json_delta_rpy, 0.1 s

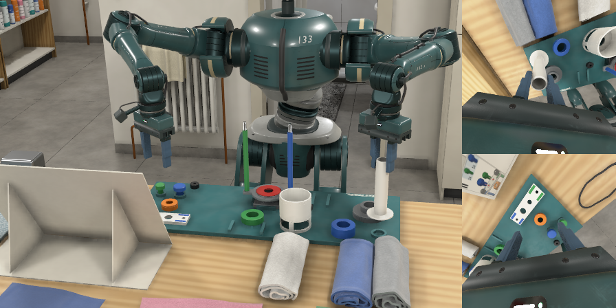R 512 -267 166, 0 1 -100, -59 -81 -1, 73. L 556 295 202, 0 0 -100, -54 -84 0, 29. Base. Camera 2061 303 886, -89 -22 -40, -22 98 -4

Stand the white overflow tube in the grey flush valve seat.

{"left": {"position": {"x": 1.7, "y": -5.0, "z": 8.1}, "grip": 0.00}}
